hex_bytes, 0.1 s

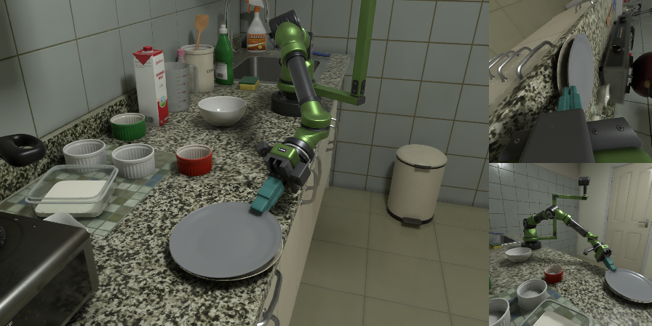R 31 432 677, -54 53 -65, -34 -85 -40, 2. Camera 476, 0 45 90, 100 0 0

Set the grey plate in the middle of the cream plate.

800800800800800800DEC
